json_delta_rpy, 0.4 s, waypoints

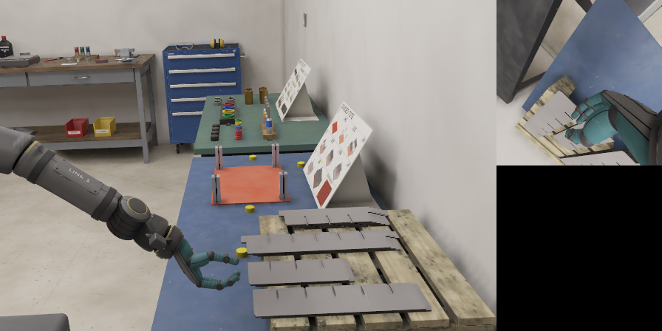R 485 205 951, 100 -3 -1, -1 3 -100, 18, tips 13 24 105, 20 54 105, 5 54 106. Base. Camera 498 -654 1444, 2 95 -32, 100 -4 -3

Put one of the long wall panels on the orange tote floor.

{"arm": {"position": {"x": 12.2, "y": 9.1, "z": -55.9}, "rotation": {"roll": -1.6, "pitch": -0.2, "yaw": 0.8}, "thumb": {"thumb_x": 0.1, "thumb_y": 0.0, "thumb_z": 0.0}, "index": {"index_x": 0.0, "index_y": 0.2, "index_z": 0.0}}, "base": {"forward": 0.0, "left": -0.2, "turn_left": 0.0}}
